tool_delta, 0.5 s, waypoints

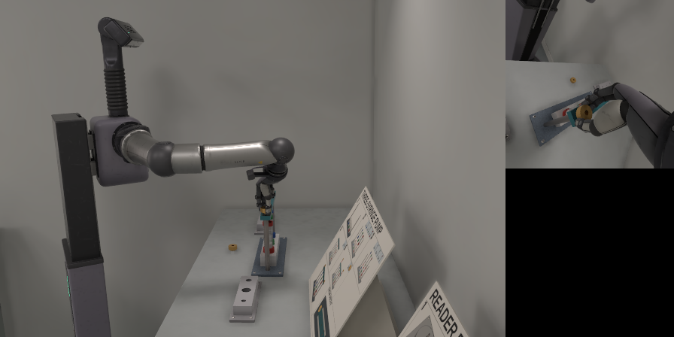R 18 413 1375, 0 100 0, -32 0 95, 21, tips 12 22 104, 21 54 105, 5 56 105, -9 36 47. Base. Camera 604, -1 21 98, 100 4 0

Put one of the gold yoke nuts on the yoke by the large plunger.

R500500501500500628485t501512497i498495498m500496499r500500500 B500500500
